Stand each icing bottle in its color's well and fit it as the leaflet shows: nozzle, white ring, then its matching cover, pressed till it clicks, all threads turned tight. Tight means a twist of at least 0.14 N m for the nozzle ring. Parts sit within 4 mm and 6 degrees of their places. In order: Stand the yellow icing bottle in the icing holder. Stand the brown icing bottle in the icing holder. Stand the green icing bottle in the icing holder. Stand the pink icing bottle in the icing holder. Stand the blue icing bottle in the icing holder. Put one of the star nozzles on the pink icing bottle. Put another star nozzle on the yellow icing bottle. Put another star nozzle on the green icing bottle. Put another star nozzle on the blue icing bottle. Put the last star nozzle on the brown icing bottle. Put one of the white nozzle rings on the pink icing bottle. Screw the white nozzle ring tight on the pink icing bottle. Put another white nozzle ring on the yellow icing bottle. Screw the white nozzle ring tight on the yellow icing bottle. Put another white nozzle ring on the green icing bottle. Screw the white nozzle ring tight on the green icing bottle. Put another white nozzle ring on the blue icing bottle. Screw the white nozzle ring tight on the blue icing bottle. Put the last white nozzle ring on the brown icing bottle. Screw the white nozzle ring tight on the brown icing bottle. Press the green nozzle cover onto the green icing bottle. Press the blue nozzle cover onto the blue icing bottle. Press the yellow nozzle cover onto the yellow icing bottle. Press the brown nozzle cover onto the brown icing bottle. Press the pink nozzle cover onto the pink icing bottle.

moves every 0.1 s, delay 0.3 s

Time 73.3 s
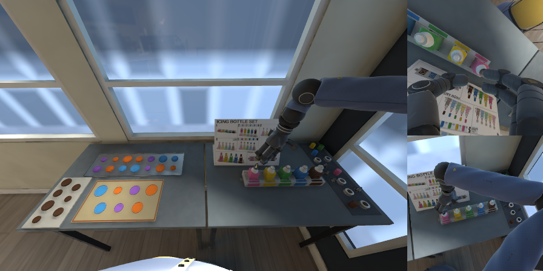C542 R579642358484598491414482453025t500476657i515524660m485524659e666529295

R551508509501505496500i500500501m500501501e512506482
R552509508501505496500m500499500e510506484
R552510508501505496500
R552511508501505496500i500499500
R551512509501505497500
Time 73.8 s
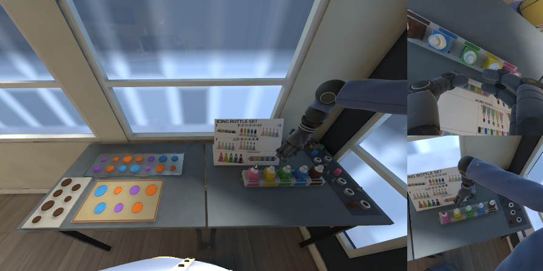C542 R611647364488599493408486462025t500475658i515524660m485523660e675531281

R551512509501505497500e506508491
R551512508502505496500e505506492
R550512509502505496500e504508495
R550514508501505496500m500501500e503508497
R550515509502505497500e502509499
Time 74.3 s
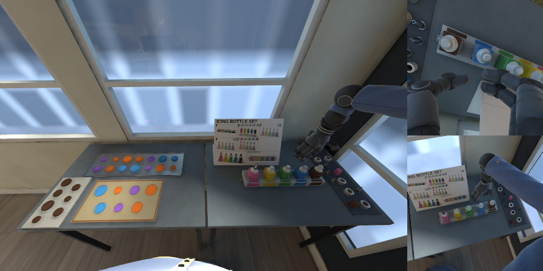C542 R641654369492600495405491471025t500475658i515523660m485523660e678535275

R550516509502506497500
R550517508502506496500
R549517509502505496500
R547518508502505497500
R542518507502504497500e497512510
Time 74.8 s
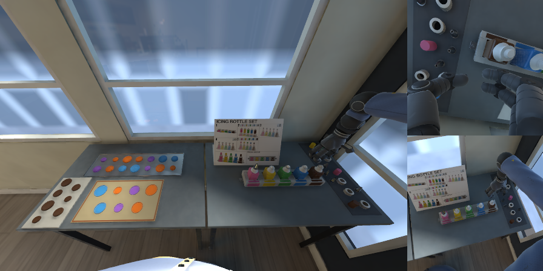C542 R669663373496600498402495481025t500475658i515523660m485523660e680540274

R532517506501503497500e496510511
R521514504501503497500e496510511
R510509503
R502504501
R499500500
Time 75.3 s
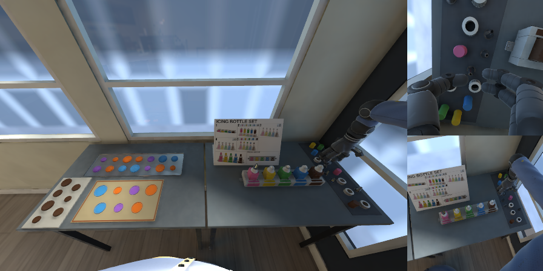C542 R689673377499600499401499488025t500475658i515523660m485523660e679545277

R499499499
hold
hold
R498507501
R498515501
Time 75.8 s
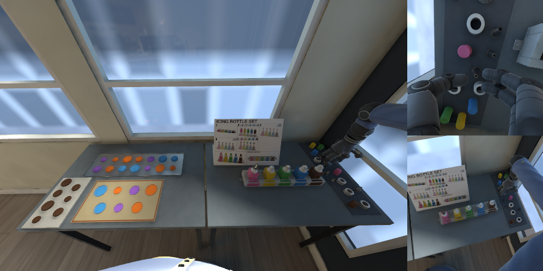C542 R692675377500600500401500489025t500475658i515523660m485523660e678546278

R499520501e499520506
R499520500501500500500e501524502
R499516498
R499509499
R498504500
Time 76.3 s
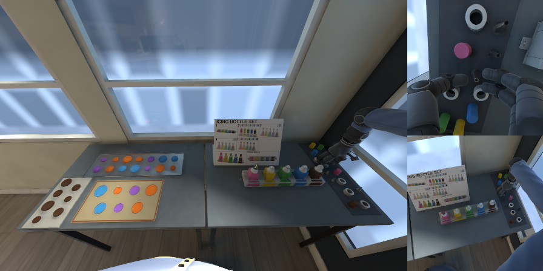C542 R692684378500600500401500489025t500475658i515523660m485523660e678553279

R498502500
hold
Ri500501500
Rm500500501
hold
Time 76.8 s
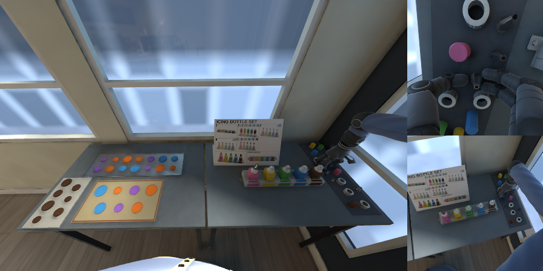C542 R692687378500600500401500489025t500475658i515523660m485523659e678555280

Rt500504501i500497501m500496501
Rt500505501i500496501
R499500499t500505500i500496500m500495500
Rt500504500i500495500m500495500
Rt500503500i500495500m500495500
Rt500503500i500495500m500495500
Rt500498500i500499500m500495500
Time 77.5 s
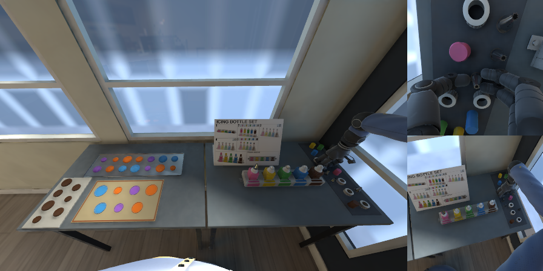C542 R692687378500600501401500489017t500480659i515520660m485520660e678555279

Rt500500499m500500499
R499500499t500501499i500498499m500500499
R499494499i500499499
R496486499t500502499i500498499m500499500
R486479500500499500500
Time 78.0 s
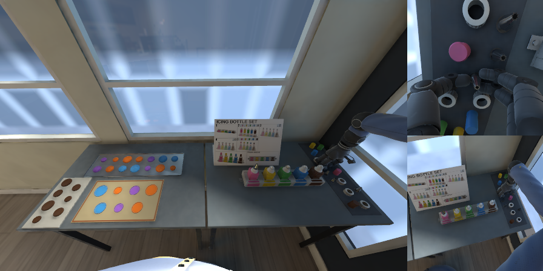C542 R692687378500600500401500489013t500480658i515517660m485516660e678555279

R475475502500497500500i500498500
R464475502500496500500m500499500
R457477501499496500500
R453478501499496500500t500502500m500498500e496488506
R452479499499496500500
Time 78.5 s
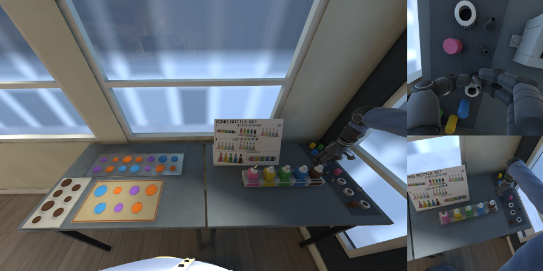C542 R682678379500600501401500485011t500481658i515516660m485515660e679550277

R452479497500495500500
R451480496500495501500i500497499
R451481494499496501500t500502499
R451483493499496501500e495492508
R451483491500495501500m500498499e495490507
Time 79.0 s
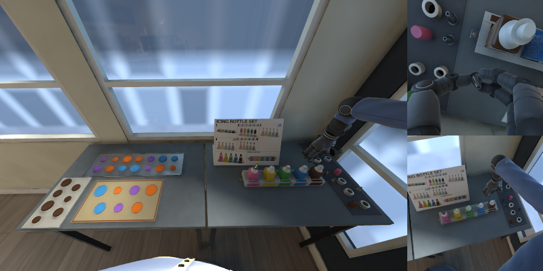C542 R659668378501600501403501478011t500482658i515516660m485515660e678545278

R452483489500495500500
R452484488499496500500
R452485487499496501500e491486512
R452485485499495501500e490478511
R452485483499495501500e491483510
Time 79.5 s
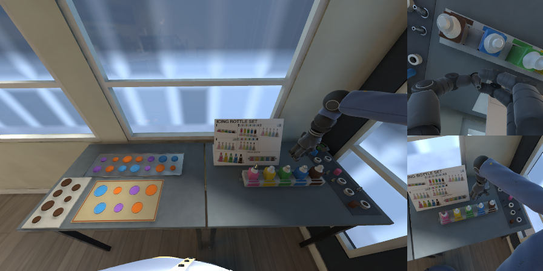C542 R632659374501600501405501469010t500482658i515515660m485514660e676540281

R452487481499496501500e492493511
R454489480500496500500e493495510
R456491480500496500500e492494511
R459493480499496501500
R467498483499497501500
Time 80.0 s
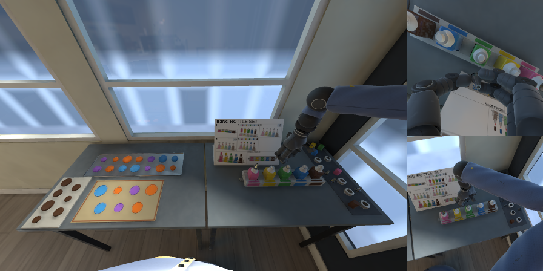C542 R606652365501600500408501462010t500482658i515515660m485514660e671531287

R477502486499498501500
R488503492500498501500
R495502496
R498501498
hold
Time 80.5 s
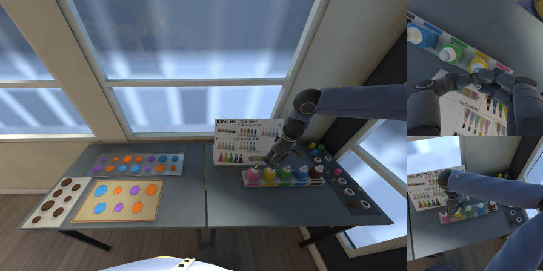C542 R589651357500600500410501456010t500482658i515515660m485514660e667530293

hold
hold
R499502499496500506500
R499505498494500512500
R500507498496500509500
R500507498
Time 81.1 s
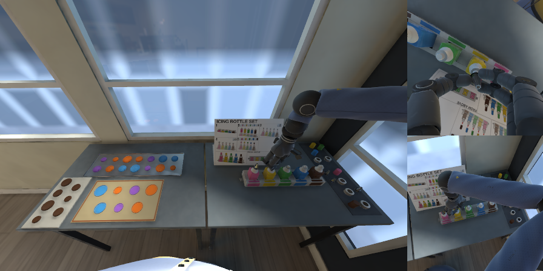C542 R589652356500600500410500456010t500482658i515515660m485514660e667530293

R498506499
R498505500
hold
hold
hold
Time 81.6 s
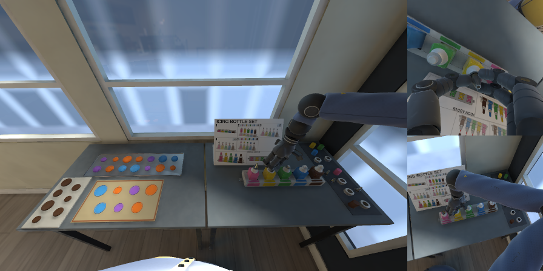C542 R588656356489599495411487456010t500482658i515515660m485514660e671535290

hold
Ri500499500
Rt500501500m500499500
Rt500499500i500501500m500501500
Rt500498500i500502500m500502500
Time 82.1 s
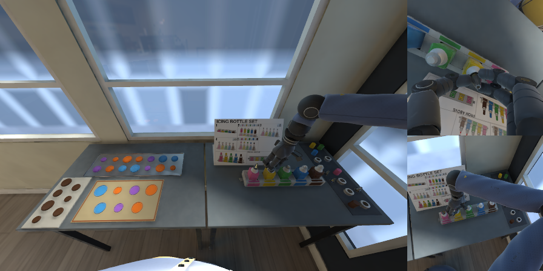C542 R589656356489599495411487456010t500482658i515515660m485514660e671536290

Rt500496500i500504500m500504500
Rt500495500i500505500m500505500
Rt500490500i500509500m500510500
Rt500493500
Rt500497500
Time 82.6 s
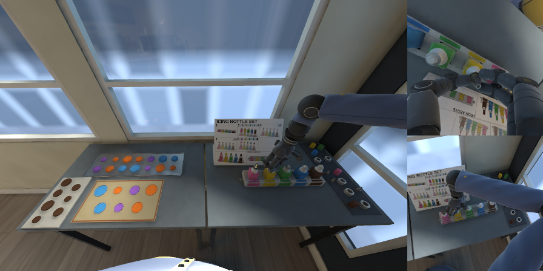C542 R589656356489599495411487456016t500479658i515518660m485517660e671536290

hold
hold
hold
hold
hold
R499488499t500502500i500499500e501494497
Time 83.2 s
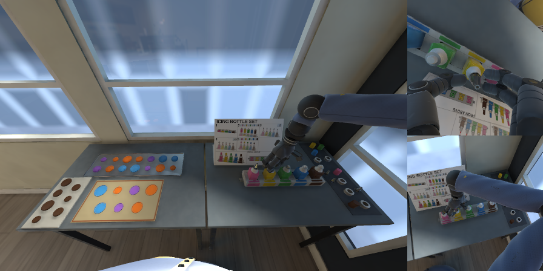C542 R589656356489599495411487456031t500472658i515526660m485526660e671536290

R500475499t500504499i500498499m500498499e502488493
R505466500t500501500i500499500m500499500e503484489
R514463501500499499500t500502499i500498499m500498499e506484484
R529470502501498499500m500499500e508488479
R542482503501498499500e510490475
R550490505500498498500t500501500m500499500e508486477
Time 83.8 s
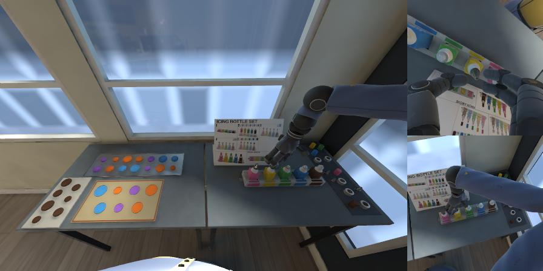C542 R591646356489599495411488456027t500475658i515525660m485525659e671531287

R551494505500498498500t500499501i500500501m500500501e507489479
R550498505501498498500t500501500i500499500m500499500e508497480
R550501504501498497500t500499501i500501501m500501501e509504482
R549504504501498497500t500500501i500500501m500499500e508507486
R549506505501498498500e508507486
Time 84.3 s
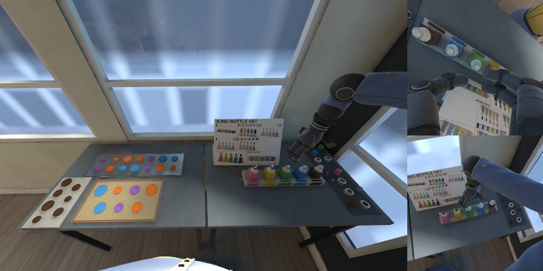C542 R619639359491599496413490452025t500476658i515523660m485524660e677523272

R549508505501497498500i500499500m500499500e506508490
R549511504501497497500e506510491
R548513504501498497500e505509493
R547515504501498497500e505514495
R546518504501498497500
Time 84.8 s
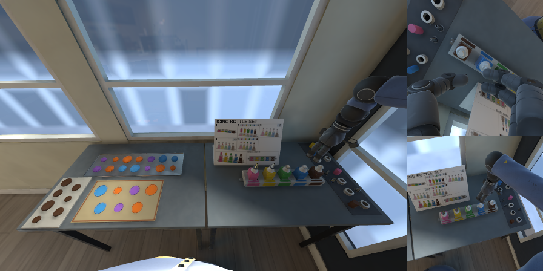C542 R644642361493600497415493448025t500475659i515523660m485523660e680526265

R544522504501498497500
R542526504502498498500
R538530504502498498500
R531535502501498497500e500515508
R522537502501498497500
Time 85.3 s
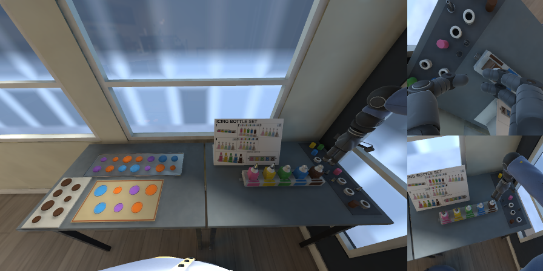C542 R672655364496600498417496444025t500475659i515523660m485523660e683534263

R512532502502498498500e501521506
R505524500e503526501
R501514499e502520501
R499506499501500499500e501513501
R497501500e500508502
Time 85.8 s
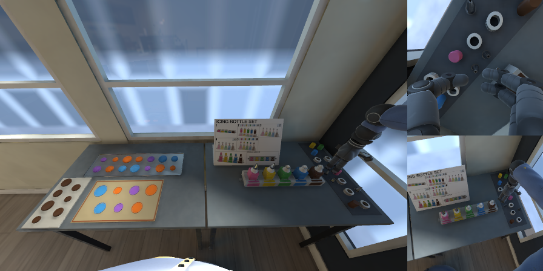C542 R684672365499600499419499441025t500475659i515523660m485523660e683541266

Re500506502
hold
hold
R499499499
hold
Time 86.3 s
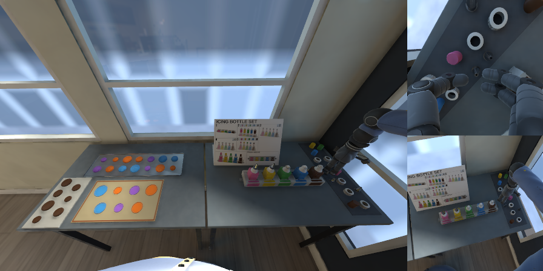C542 R684676365500600500419500441025t500475659i515523660m485523660e684548265

R499498499
R500498499
hold
R499498499
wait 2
R498506499
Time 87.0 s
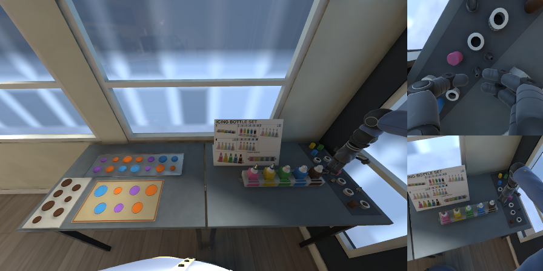C542 R684676365500600500419500441025t500475659i515523660m485523660e684548265

R498515499
R498520499
R498519499
R498515499
R499509499
R499505499
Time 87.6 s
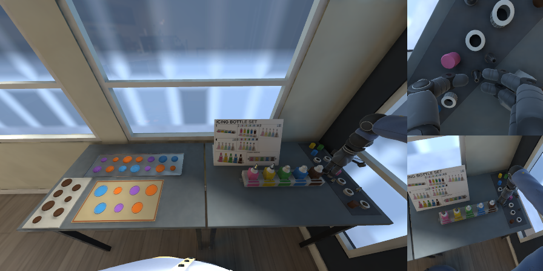C542 R684684365500600500419500441025t500475659i515523660m485523660e683552267

R499502500
hold
hold
Rt500505500i500495500m500495500
hold
Ri500495500m500495500
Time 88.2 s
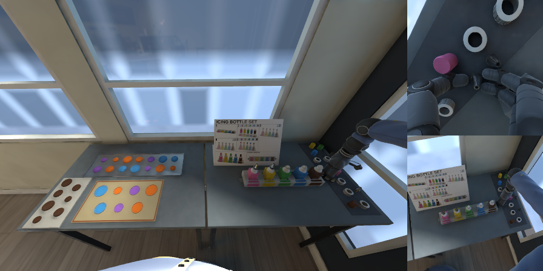C542 R684688365500600500419500441025t500476659i515523660m485523660e683553267

Rt500503500i500495500m500495500
Rt500503500i500495500m500495500
Rt500503500i500495500m500495500
Rt500500499i500499499m500500499
Rt500501498i500499498m500499498
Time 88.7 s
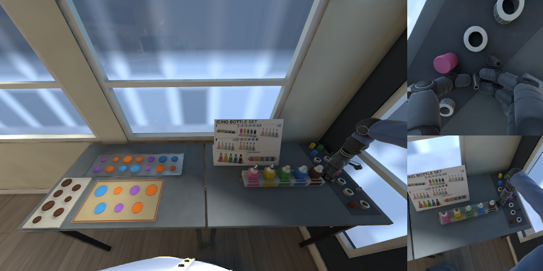C542 R684688365500600500419500441014t500480659i515517660m485517660e683553267

R499496499
R499489499i500499499e499494501
R497478499t500501500m500499500
R494466499i500499500
R490458498
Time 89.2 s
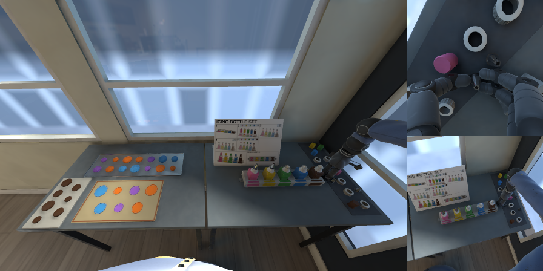C542 R684687365500600500419500441014t500480658i515517660m485517659e683553267

R484452497i500498500m500499500
R476451497t500501500m500498500e500482495
R469454496t500502500e498482500
R462460495i500498500e498485500
R456467494e498489501
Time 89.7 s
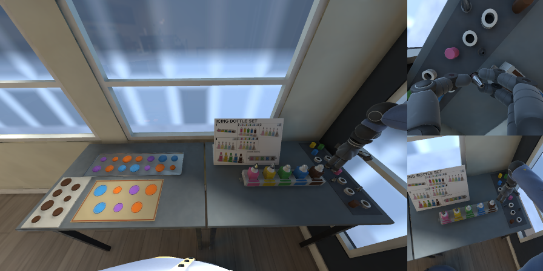C542 R679665364500600501419501441012t500481658i515516660m485516659e684544262

R452473494t500503499m500498500e497491505
R449478494e494485510
R447484493i500498499e491479514
R445489493e492485514
R444494492m500498499e492494517
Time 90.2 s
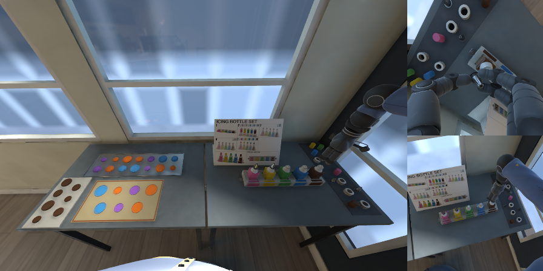C542 R654647362500600501419501441010t500482659i515514660m485515660e683534261

R445499492e492498519
R446503493e491500522
R449507493e490502523
R457511494
R469513495
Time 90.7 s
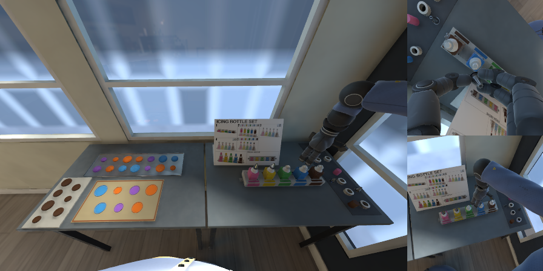C542 R628645358501600500419501441010t500482659i515514659m485514660e680529268

R482511497
R492507498
R497503499
R498500499
hold
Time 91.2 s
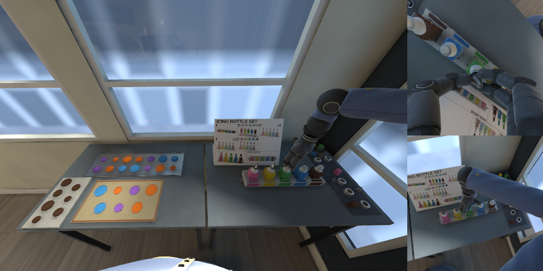C542 R611651356500600500419500441009t500482659i515514659m485514660e676530278

hold
hold
R499500500495500506500
R499501501491500512500
R499502503489500515500
R499503502490500514500
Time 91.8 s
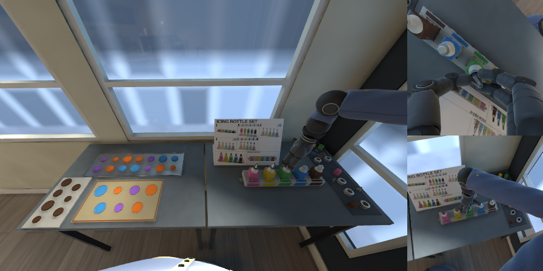C542 R610652356496600497419495441009t500482659i515514659m485514660e676532279

R499505501494500509500e500507503
R499507499t500503498i500499501m500499500
R498506498
R498505499
hold
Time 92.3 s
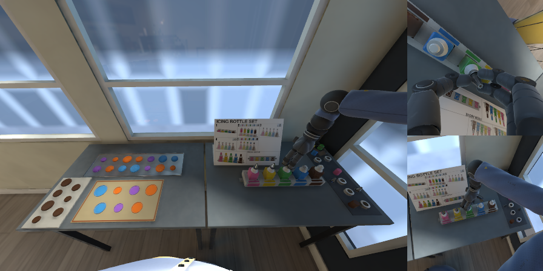C542 R610655357477596484423472443009t500482659i515514660m485514660e676536280

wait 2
Rt500501500i500499500m500499500
Rt500499500i500501500m500501500
Rt500498500i500502500m500502500
Rt500496500i500504500m500504500
Rt500495500i500505500m500505500
Rt500488502i500512499m500510500
R499499499t500488502i500509499
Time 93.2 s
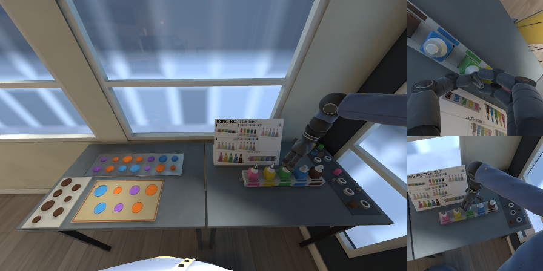C542 R610656357477596484423472443011t500482658i515515660m485515660e676536280

Rt500494501i500506500
Rt500501499
hold
Rt500502500
hold
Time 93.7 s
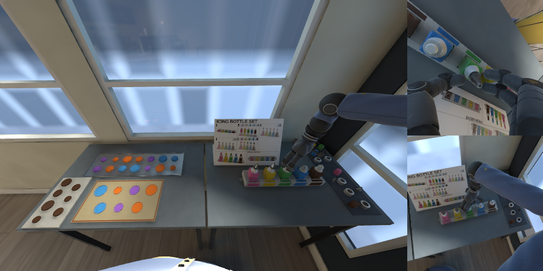C542 R610656357477596484423472443034t500469659i515526660m485525660e676537280

hold
R499488499t500501500i500499500m500499500
R500476499t500503499i500498499m500498499
R507467499502497499500t500501500i500499500m500499500
R516466498503493498500t500502499i500498499m500498499e503483487
R531475497503491498500t500502500i500498500m500498500e505486483
R542488497504491498500t500501500i500499500m500499500e507493480
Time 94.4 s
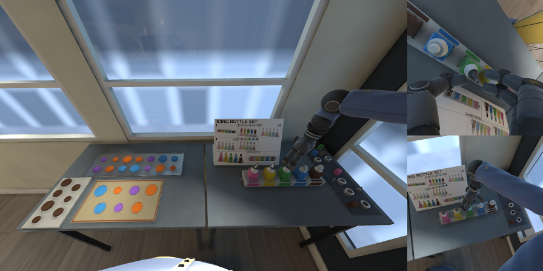C542 R610652357477596484423472443030t500473659i515526660m485526660e676535278

R547499497504491497500t500501500i500499500m500499500
R548506497504491497500t500499500
R546510497504490497500t500501500i500498500m500499500
R546513497504490496500i500499500
R545515497504491496500t500502499i500499500m500499500e505506489
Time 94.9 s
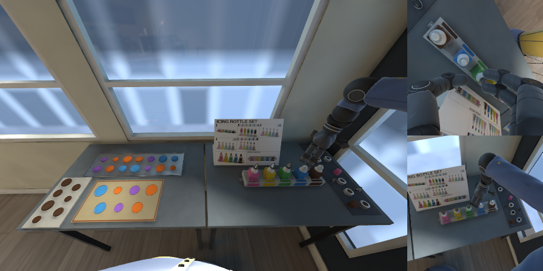C542 R629642356483598488432479430026t500475658i515524660m485524659e680529268

R544517497504491496500t500500501i500500501m500500501e505506489
R543519497504491496500t500500501e505509490
R542522496504491496500e505511490
R541524497504490496500
R539526497503490496500
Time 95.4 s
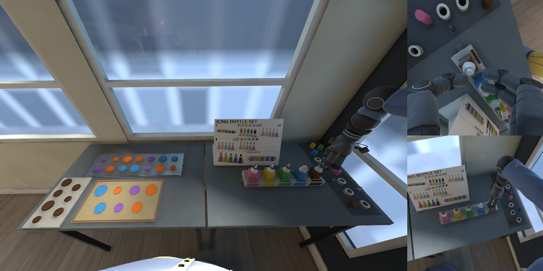C542 R655651354489599493445488418024t500476658i515523660m485523660e684533259

R535528497503491496500
R530529498503492496500e505522494
R521525498503493496500e504522496
R512520498502495497500
R503512499502497498500
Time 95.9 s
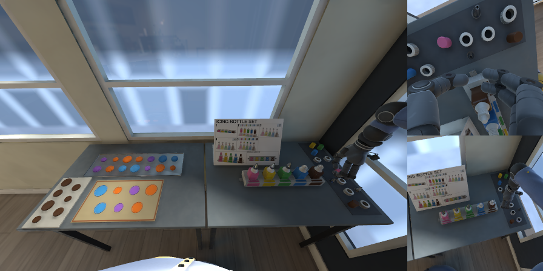C542 R679667353497600497462496408024t500476659i515523660m485523660e686541254

R499506499
hold
hold
hold
R498507500e500510504
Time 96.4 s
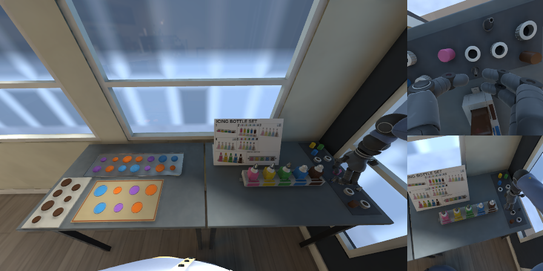C542 R684675353500600500468500405024t500476659i515523660m485523660e687545253

R497516501e500518506
R497521500e499518508
R498520500
R499515499
R499510499
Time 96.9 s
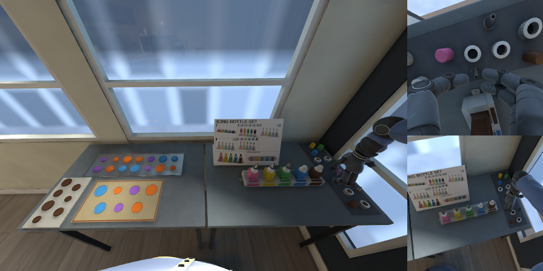C542 R684680353500600500468500405024t500476659i515523660m485523660e687550255

R499506498
R499503499
R499501499
Rt500499500
Ri500501500
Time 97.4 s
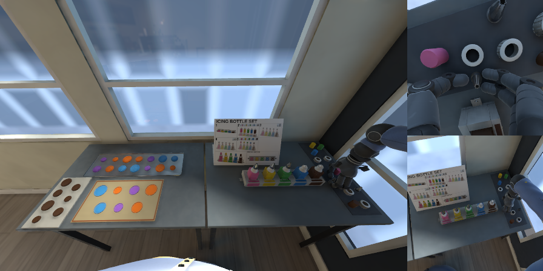C542 R684687353500600500468500405024t500476659i515523660m485523660e687552256

hold
Rt500504500i500496500m500496500
Rt500505500i500495500m500495500
hold
Rt500503500i500495500m500495500
Rt500503500i500495500
Rm500496500
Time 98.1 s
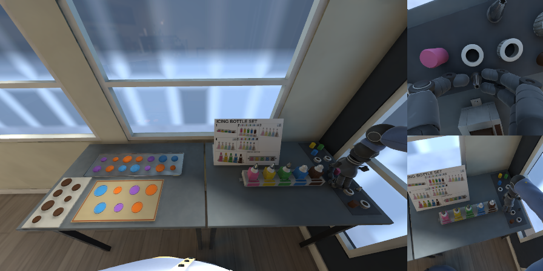C542 R684687353500600500468500405020t500478658i515520660m485521660e687552256

Rt500500501i500500501m500496500
Rt500499500i500499500m500499500
R500499499t500501499i500498499
R499494499
R498485500t500502499i500498499m500499499
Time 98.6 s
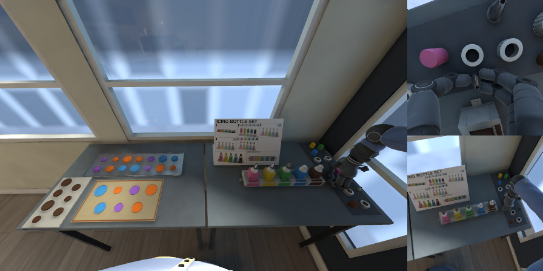C542 R684687353500600500468500405013t500481658i515516660m485516660e687552256

R496472500m500498499
R493462499t500502500
R487455500e500485496
R479452501e499482498
R470455503e498485502
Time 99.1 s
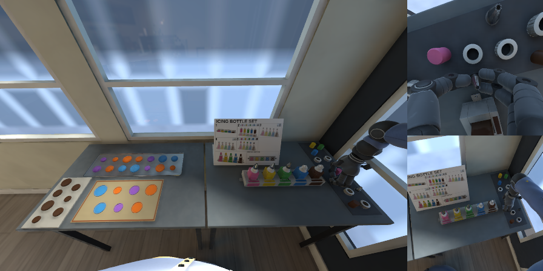C542 R683679353500600500468500405013t500481658i515516660m485516660e688549253

R463460503e497487506
R457466503e496486509
R453471503
R449478503
R448484504e491485522
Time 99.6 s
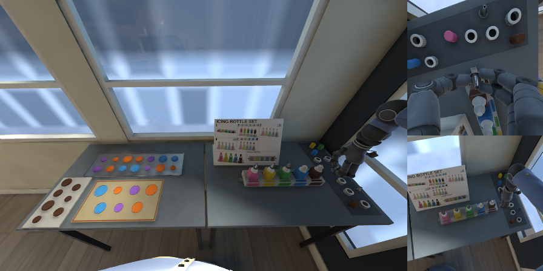C542 R671658354501600501468501405013t500481658i515516660m485516660e687542252

R448492504e489480524
R452498503e489489525
R463505502e493499519
R475509501
R487508500
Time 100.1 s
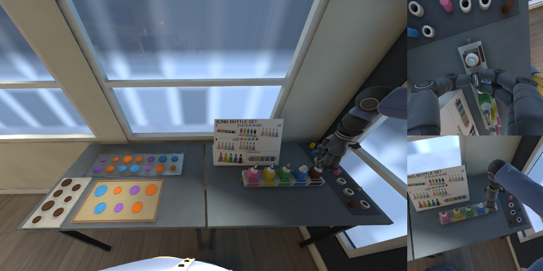C542 R641648357501600500468501405013t500481658i515516660m485516660e682532264

R495504500
R498501499
hold
hold
R498502498496500500500
